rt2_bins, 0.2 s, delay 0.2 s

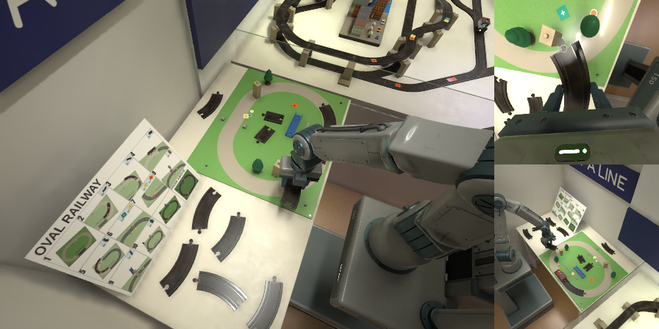R 394 -35 924, 0 1 -100, -95 -30 -1, 51. Base. Camera 398 340 1617, 20 -47 -86, -91 -42 2

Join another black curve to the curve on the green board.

0 140 76 128 129 128 147 157 128 128 128
